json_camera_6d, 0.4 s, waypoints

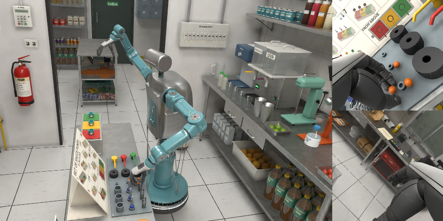R -470 -433 2149, -7 90 42, -94 8 -34, 96, tips 15 -12 123, 21 106 124, 4 106 125. L -159 404 1532, -7 90 43, 97 -4 24, 18, tips 15 -25 125, 24 -59 126, 6 -58 125. Base. Camera 1039, 8 -90 -42
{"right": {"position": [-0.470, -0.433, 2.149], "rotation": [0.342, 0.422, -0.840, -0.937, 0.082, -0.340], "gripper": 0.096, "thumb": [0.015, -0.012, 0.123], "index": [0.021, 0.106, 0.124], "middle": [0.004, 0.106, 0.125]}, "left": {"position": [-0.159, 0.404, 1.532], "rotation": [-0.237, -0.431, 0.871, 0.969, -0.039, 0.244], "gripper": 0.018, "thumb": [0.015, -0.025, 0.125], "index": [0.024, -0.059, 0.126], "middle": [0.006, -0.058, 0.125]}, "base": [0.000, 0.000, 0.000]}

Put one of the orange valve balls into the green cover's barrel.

{"right": {"position": [-0.471, -0.433, 2.148], "rotation": [0.342, 0.423, -0.839, -0.937, 0.083, -0.340], "gripper": 0.096, "thumb": [0.015, -0.012, 0.123], "index": [0.021, 0.106, 0.124], "middle": [0.004, 0.106, 0.125]}, "left": {"position": [-0.160, 0.398, 1.531], "rotation": [-0.236, -0.432, 0.871, 0.969, -0.035, 0.245], "gripper": 0.000, "thumb": [0.015, -0.031, 0.125], "index": [0.024, -0.050, 0.126], "middle": [0.006, -0.051, 0.125]}, "base": [0.000, 0.000, 0.000]}
